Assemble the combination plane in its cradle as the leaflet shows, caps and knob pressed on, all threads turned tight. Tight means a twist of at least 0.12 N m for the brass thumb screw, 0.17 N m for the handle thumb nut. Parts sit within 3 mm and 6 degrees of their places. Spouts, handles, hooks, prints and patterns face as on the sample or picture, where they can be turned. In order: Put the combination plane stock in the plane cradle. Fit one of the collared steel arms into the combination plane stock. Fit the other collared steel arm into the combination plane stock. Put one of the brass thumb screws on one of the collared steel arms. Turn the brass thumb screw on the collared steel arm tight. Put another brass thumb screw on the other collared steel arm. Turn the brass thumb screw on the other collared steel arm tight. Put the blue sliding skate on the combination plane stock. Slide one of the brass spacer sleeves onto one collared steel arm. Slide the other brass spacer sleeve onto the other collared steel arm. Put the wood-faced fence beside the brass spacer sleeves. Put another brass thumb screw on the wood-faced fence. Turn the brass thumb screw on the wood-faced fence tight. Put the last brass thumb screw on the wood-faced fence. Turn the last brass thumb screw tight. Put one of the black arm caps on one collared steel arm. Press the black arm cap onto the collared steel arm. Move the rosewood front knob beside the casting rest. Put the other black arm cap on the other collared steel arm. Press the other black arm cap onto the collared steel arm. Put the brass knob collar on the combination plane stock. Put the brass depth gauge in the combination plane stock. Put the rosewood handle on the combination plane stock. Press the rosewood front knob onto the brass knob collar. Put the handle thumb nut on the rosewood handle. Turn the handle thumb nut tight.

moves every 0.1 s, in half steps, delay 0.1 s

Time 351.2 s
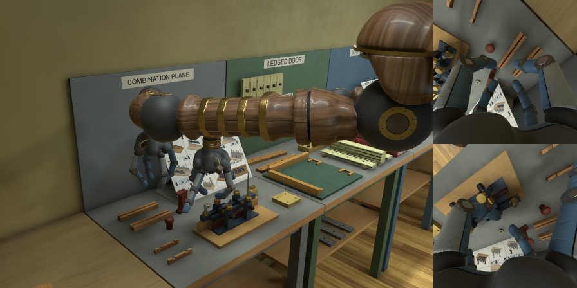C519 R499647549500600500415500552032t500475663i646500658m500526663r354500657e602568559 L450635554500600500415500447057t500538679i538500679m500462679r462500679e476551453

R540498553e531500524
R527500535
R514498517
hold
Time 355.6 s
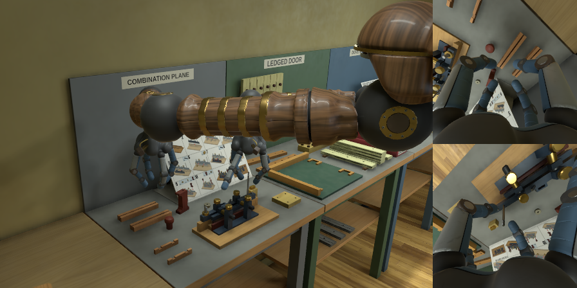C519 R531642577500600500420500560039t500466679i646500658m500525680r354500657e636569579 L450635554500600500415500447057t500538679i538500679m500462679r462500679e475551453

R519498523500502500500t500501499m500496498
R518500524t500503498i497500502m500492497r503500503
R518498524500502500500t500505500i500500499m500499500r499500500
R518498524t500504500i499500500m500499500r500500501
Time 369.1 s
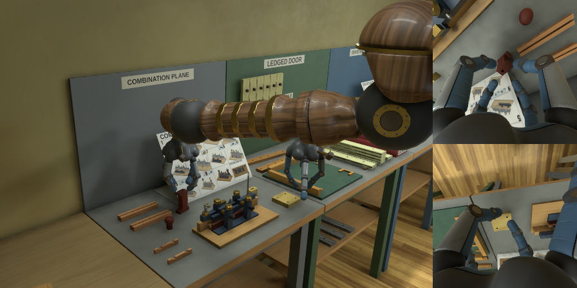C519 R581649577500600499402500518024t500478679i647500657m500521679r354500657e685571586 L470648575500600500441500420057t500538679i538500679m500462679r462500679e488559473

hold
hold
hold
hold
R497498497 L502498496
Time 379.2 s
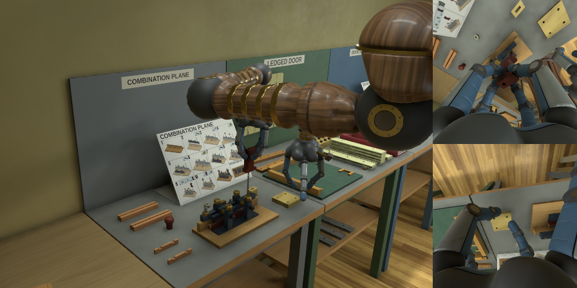C519 R581649577500600500402500518030t500475679i647500657m500525679r354500657e684571586 L531619576490599490572514568025t500522677i516500678m500478677r481499678e497548486

hold
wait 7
L499498496
hold
Lt500491495m499523486
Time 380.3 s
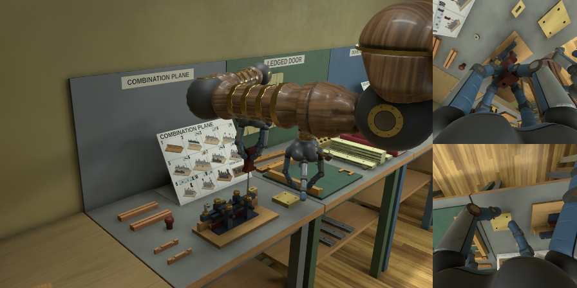C519 R581649577500600500402500518030t500475679i647500657m500525679r354500657e685571586 L531619576490599490572514568025t500522677i516500678m500478677r481499678e497548486

hold
L500500497
L500506497
L500508497
L500508497
L500506497
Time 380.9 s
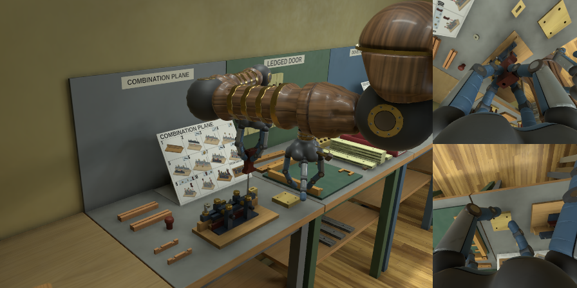C519 R581649577500600500402500518030t500475679i647500657m500525679r354500657e684571586 L531621576490599490572514568025t500522677i516500678m500478677r481500678e497548486

L502504496
L502502496
hold
hold
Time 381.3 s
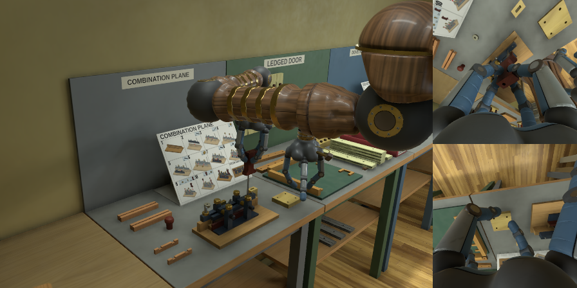C519 R581649577500600500402500518030t500475679i647500657m500525679r354500657e685571586 L531622576490599490572514568025t500522677i516500678m500478677r481500678e497549486

hold
L500508497
L499522496e508508509
L499532496
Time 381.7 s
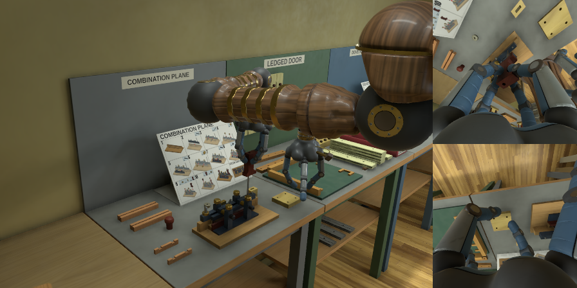C519 R581649577500600500402500518030t500475679i647500657m500525679r354500657e684571586 L531623576490599490572514568025t500522677i516500678m500478677r481500678e497550486

L500536497500500500500
L500540497
L500540497
L499540496
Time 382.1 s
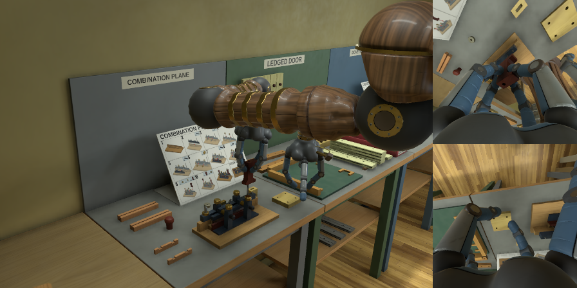C519 R581649577500600500402500518030t500475679i647500657m500525679r354500657e684571586 L531632576490599490572514568025t500522677i516500678m500478677r481500678e498554486

L499540496e508518504
L500538497t499492496i478495486m500524485r523496486
L500534497
L500524497
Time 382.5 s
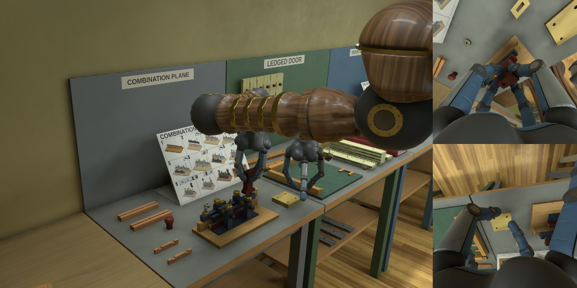C519 R581649577500600500402500518030t500475679i647500657m500525679r354500657e685571586 L531641576490599490572514568025t500522677i516500678m500478677r481500678e499558486

L499512496
L499504496
hold
hold
Lt500496498i488497493m500512493r512498493
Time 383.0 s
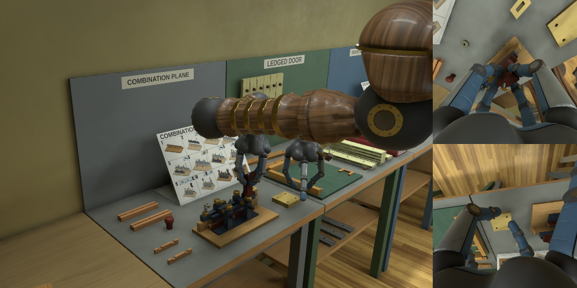C519 R581649577500600500402500518030t500475679i647500657m500525679r354500657e684571586 L531644576490599490572514568027t500523677i517500679m500477677r480500679e500560486

Lt500501500i499500500m500501500r501500500
Li501500500m500499500r499500500
Lt500502500i501500500m500499500r499500500
Li502500499m500498499r498500499
Lt500503500i502500500m500498500r498500500
Lt500509501i514500500m500491501r487500500
L500498497t500513501i518500500m500487501r485500500
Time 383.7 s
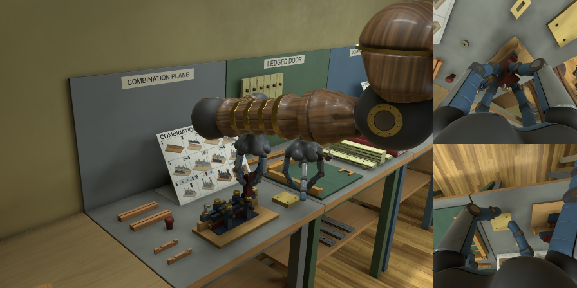C519 R581649577500600500402500518030t500475679i647500657m500525679r354500657e684571586 L531645576490599490572514568031t500526677i519500678m500475677r478500678e500561486

Lt500509501m500490501
Lm500494501
hold
hold
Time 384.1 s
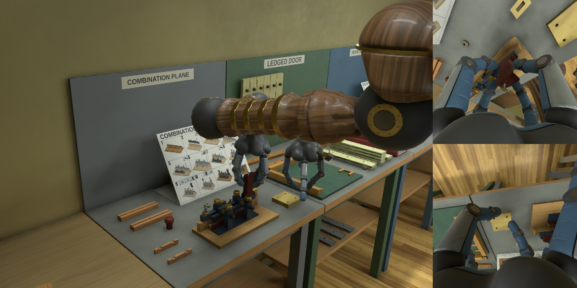C519 R581649577500600500402500518030t500475679i647500657m500525679r354500657e684571586 L531645576490599490572514568054t500537679i536500678m500464678r464500678e500561486

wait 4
L504494502t500495500i496500500m500504500r504500500
L510486505t500496499i495500498m500506498r505500498
L508470504t500499500i499500500m500502500r501500500
L504456502t500498499i498500499m500503499r502500499e503476510
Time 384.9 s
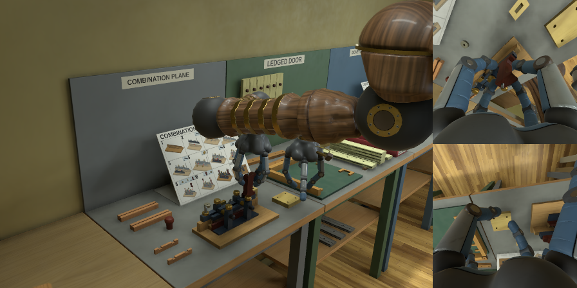C519 R581649577500600500402500518030t500475679i647500657m500525679r354500657e684571586 L532643577490599490572514568049t500534679i534500678m500466679r466500678e501560487

L500442500t500492497i490500496m500510496r510500496e499468508
L496438495500502500500t500501501i502500501m500499501r499500501e497468505
L482450489500506497500t500497499i495500498m500506498r506500498
L465468480500508497500t500503502i504500503m500495503r496500503
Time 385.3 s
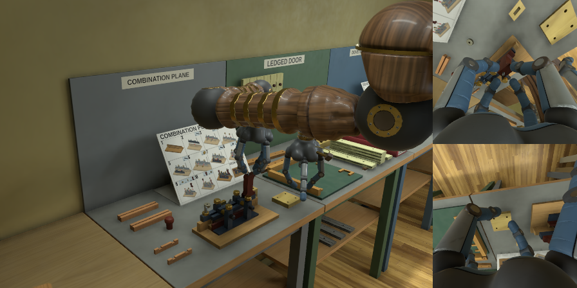C519 R581649577500600500402500518030t500475679i647500657m500525679r354500657e684571586 L532632577490599490573514567038t500530677i529500676m500472676r471500676e499553488

L436484468500510497500t500497499i497500499m500504499r503500499
L414492458502514496500t500502501i503500502m500495502r496500502e452500444
L405496453502514496500e451498439
L403496451502514496500e456498443
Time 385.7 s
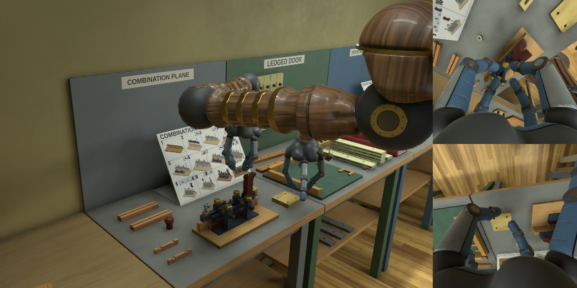C519 R581649577500600500402500518030t500475679i647500657m500525679r354500657e684571586 L520628571492599492578511561040t500530678i530500677m500471678r470500677e491552478

L405498453502514496500e459500440
L403498454502514496500e464498442
L404498455500514497500
L406498454500514497500
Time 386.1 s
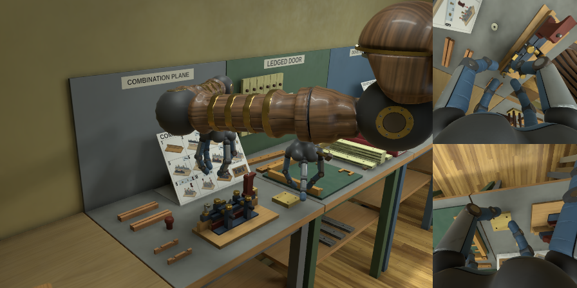C519 R581649577500600500402500518030t500475679i647500657m500525679r354500657e685571586 L498627561494600494585508552046t500532678i533500678m500467679r467500678e480551463

L405500453502514496500e476502450
L405502453503514497500e477496449
L409510454503514497500
L415526459503516497500
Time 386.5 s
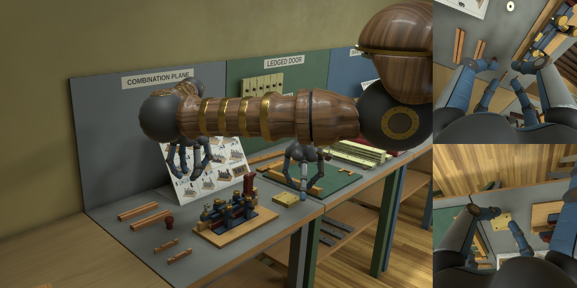C519 R581649577500600500402500518030t500475679i647500657m500525679r354500657e685571586 L476628552496600496590505542046t500532678i533500678m500467679r467500678e474551450

L437556469503518497500
L463582481503516497500e505544490
L485596492502514499500e511546504
L497592497503514500500e513548510
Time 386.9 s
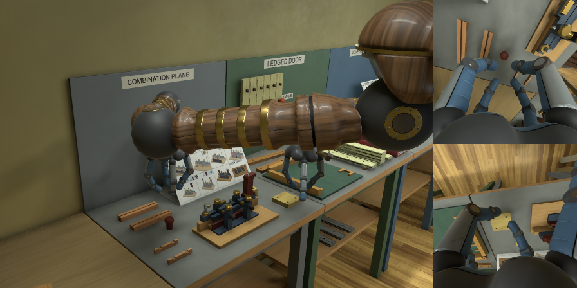C519 R581649577500600500402500518030t500475679i647500657m500525679r354500657e685571586 L463637545499600498595501532046t500532678i533500678m500467679r467500678e473558442

L504570499503510500500e513540510
L504542499503506500500e511528509
L503518497e506512508
hold
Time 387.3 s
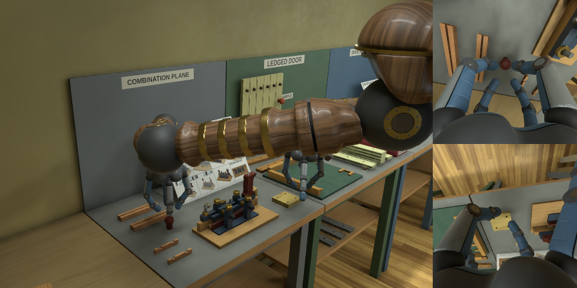C519 R581649577500600500402500518030t500475679i647500657m500525679r354500657e684571586 L461656545500600500597500523046t500532678i533500678m500467679r467500678e475565443

hold
hold
L502498499
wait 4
L504498499
L506498500
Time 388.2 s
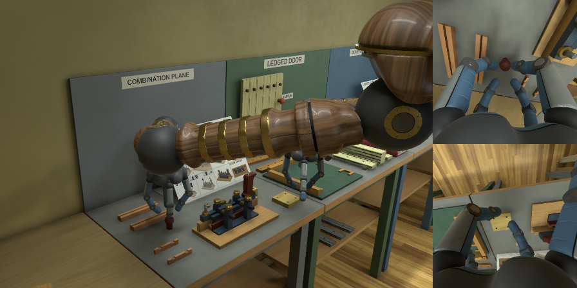C519 R581649577500600500402500518030t500475679i647500657m500525679r354500657e684571586 L461657545500600500597500523046t500532678i533500678m500467679r467500678e475566442

hold
hold
hold
L502508499
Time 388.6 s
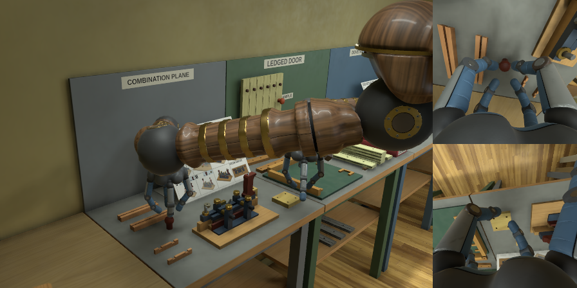C519 R581649577500600500402500518030t500475679i647500657m500525679r354500657e684571586 L462657545500600500597500523046t500532678i533500678m500467679r467500678e475566443

L502518499
L503530500
L501536502
L502534499
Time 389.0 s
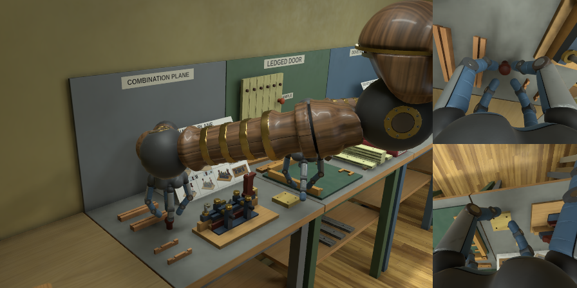C519 R581649577500600500402500518030t500475679i647500657m500525679r354500657e684571586 L462662545500600500597500523046t500532678i533500678m500467679r467500678e476568443

L502522499
L502510499
hold
hold
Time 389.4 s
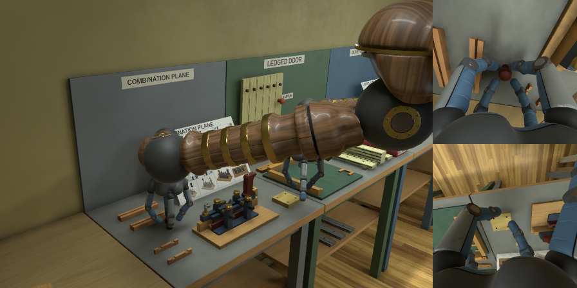C519 R581649577500600500402500518030t500475679i647500657m500525679r354500657e684571586 L462667545500600500597500523046t500532678i533500678m500467679r467500678e477571444

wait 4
Lt500496500i496500500m500505500r504500500
L500500497
Lt500496500i496500500m500505500r504500500
Lt500496500i496500500m500505500r504500500
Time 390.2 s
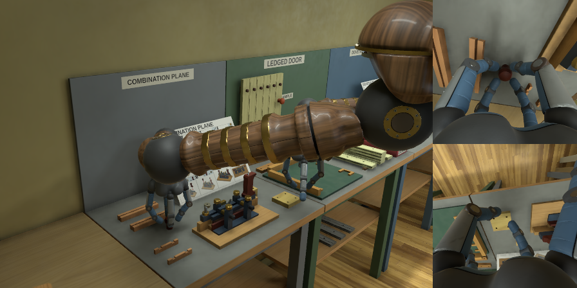C519 R581649577500600500402500518030t500475679i647500657m500525679r354500657e684571586 L462667545500600500597500523039t500529678i530500679m500471679r470500679e477572444

L503498497t500496500i496500500m500505500r504500500
Lt500496500i496500500m500506500r505500500
Lt500496500i495500500m500506499r505500500
L502496499t500501500i495500500m500501499r505500500
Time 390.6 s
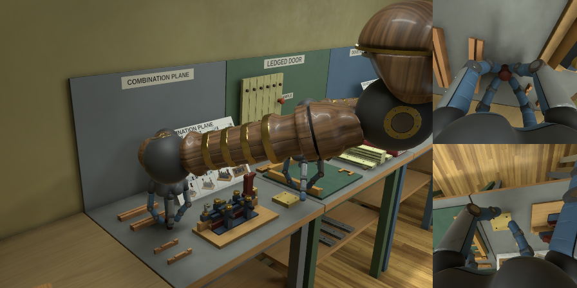C519 R581649577500600500402500518030t500475679i647500657m500525679r354500657e684571586 L462667545500600500597500523031t500525679i526500679m500475679r474500679e477572444

L505484496t500499499i499500499m500503498r502500499e498490507
L508468491t500488494i485500491m500519490r517500491e493482498
L516440481t500477488i470500480m500533480r531500480e486474483
L525420471t500471482i460500472m500541471r540500471e480466470
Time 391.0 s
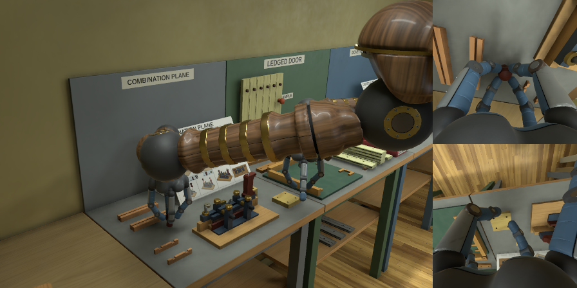C519 R581649577500600500402500518030t500475679i647500657m500525679r354500657e684571586 L463662544500600500597500523027t500524678i523500678m500478678r476500679e476569443

L534410466e480462467
L540408466i462500473e483462470
L552420469e488470476
L570440474e493478485
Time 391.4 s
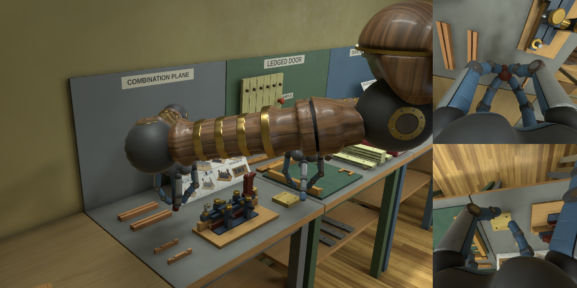C519 R581649577500600500402500518030t500475679i647500657m500525679r354500657e685571586 L471643537499600501597501523025t500523678i522500677m500478678r477500678e471561433

L584464491e499488508
L592488509e507506530
L576506525e512512542
L552512530e514512544
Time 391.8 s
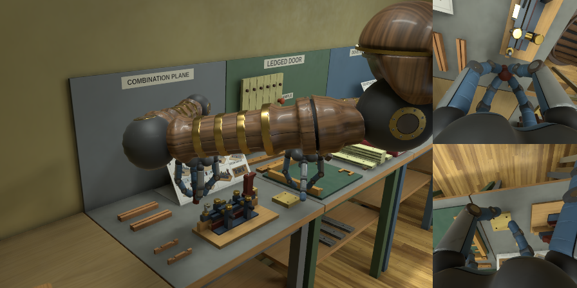C519 R581649577500600500402500518030t500475679i647500657m500525679r354500657e684571586 L488637536499600500597501523025t500523678i522500677m500478678r477500678e470558432

L527516519e510510531
L511514507e507512518
L502506499e504508507
Li463499474
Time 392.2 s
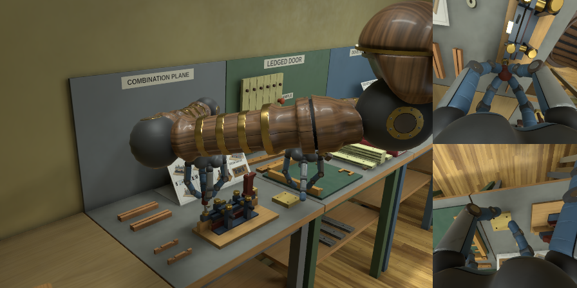C519 R581649577500600500402500518030t500475679i647500657m500525679r354500657e684571586 L493641540500600500597500523025t500523678i522500677m500478678r477500678e472560438

hold
L502500499
hold
hold
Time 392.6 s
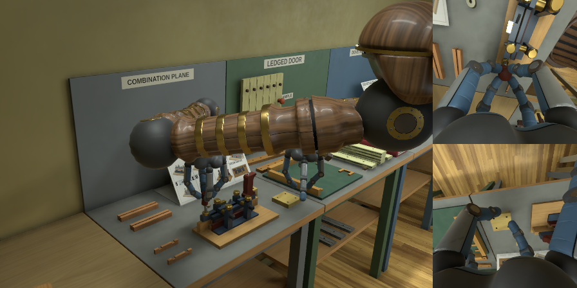C519 R581649577500600500402500518030t500475679i647500657m500525679r354500657e684571586 L493641540500600500597500523025t500523678i523500677m500478678r477500678e472560438

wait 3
L500502497500500497500
L500506497
L502510499500500497500
L502510499
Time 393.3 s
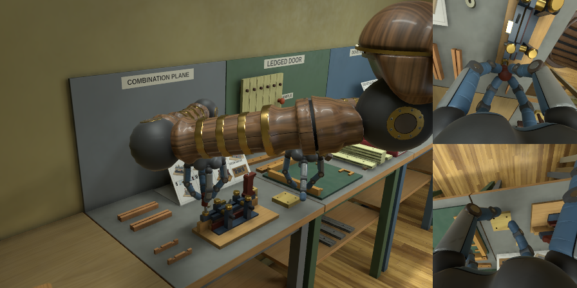C519 R581649577500600500402500518030t500475679i647500657m500525679r354500657e684571586 L493642540501600500597499523025t500523678i523500677m500478678r477500678e472561438

L503508497
L503506497
L500510497
L500512497
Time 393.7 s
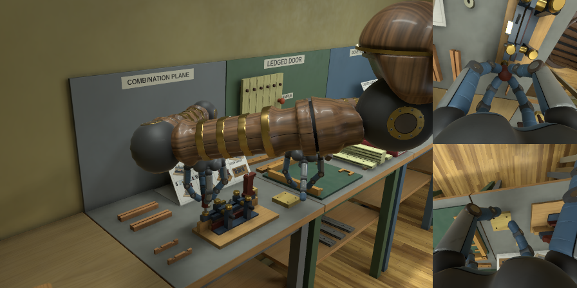C519 R581649577500600500402500518030t500475679i647500657m500525679r354500657e684571586 L493643540502600500597498523025t500523678i523500677m500478678r477500678e472562438

hold
Lt500472482i463499475m499540471r538500473
hold
hold
L502502496
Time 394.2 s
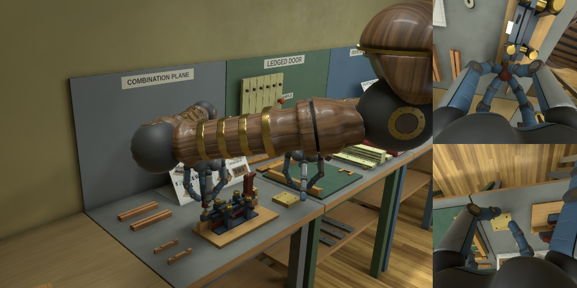C519 R581649577500600500402500518030t500475679i647500657m500525679r354500657e684571586 L493643540502600500597498523025t500523678i523500677m500478678r477500678e472563438

L502496496
L503494497
L505496496
L505500496
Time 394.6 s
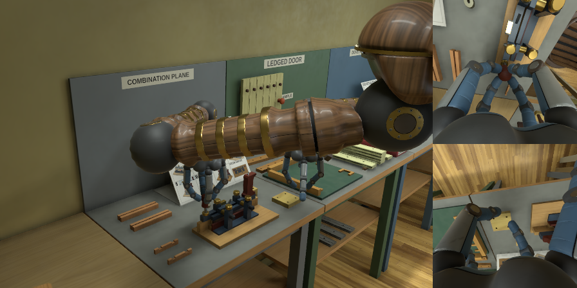C519 R580649577500600500402500518030t500475679i647500657m500525679r354500657e684571586 L493643540502600500597498523025t500523678i523500678m500478678r477500678e472563438

L503504497
L502508499
L502510499
L499508498
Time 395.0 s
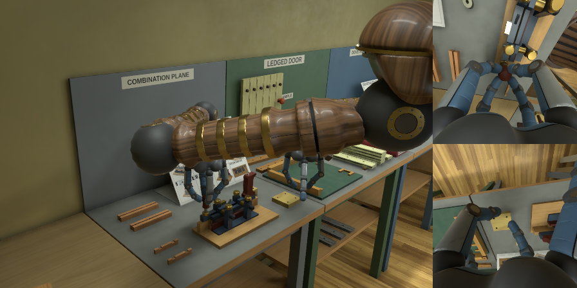C519 R581649577500600500402500518030t500475679i647500657m500525679r354500657e684571586 L494644540502600500597498523025t500523678i523500678m500478678r477500678e472563437

hold
hold
L499498496500500500500
L499500496
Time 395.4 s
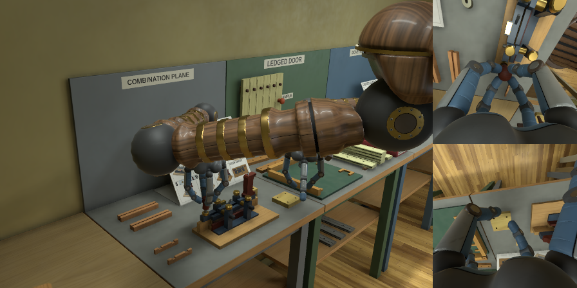C519 R581649577500600500402500518030t500475679i647500657m500525679r354500657e684571586 L494645540502600500597498523025t500523678i523500678m500478678r477500678e473564438

L500508497
L500518497e504504507
L500522497m499541470r538500474
L500520497
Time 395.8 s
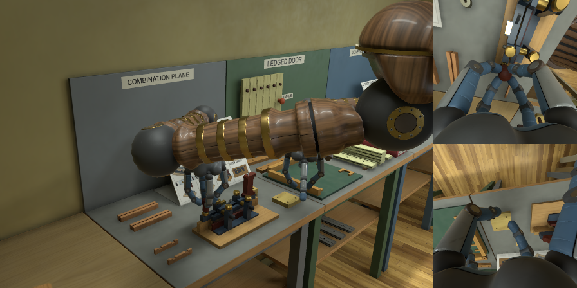C519 R581649577500600500402500518030t500475679i647500657m500525679r354500657e684571586 L494647540503600500597497523025t500523678i523500678m500478678r477500678e473564437

L499522496
L499524496
L500524497t500473483i462500473m500540471r539501472
L500528497
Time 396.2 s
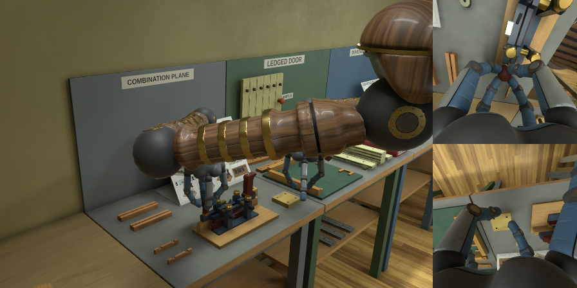C519 R581649577500600500402500518030t500475679i647500657m500525679r354500657e684571586 L494648540503600501597497523025t500522677i523499677m500477678r477499678e473565437

L500530497
L499534496
hold
hold
